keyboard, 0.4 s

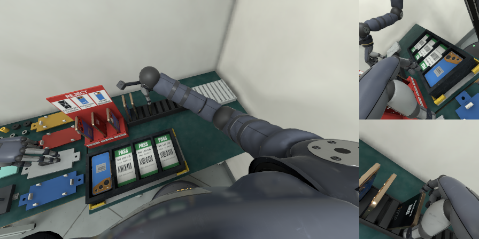R -165 514 457, -6 100 -2, -35 0 94, 56, tips 15 -2 124, 15 95 126, 6 43 74, -10 40 66, -21 39 60. L -475 463 116, 17 98 6, -97 17 -17, 90, tips 15 6 124, 24 -100 125, 6 -99 125, -10 -40 66, -22 -39 60. Base. Camera 675, 0 85 52, 100 0 0

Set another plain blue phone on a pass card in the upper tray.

R> f4 x21 thumb 0 16 1 index 0 -14 0 middle 0 0 -2 ring 0 0 -2 little 1 0 -2
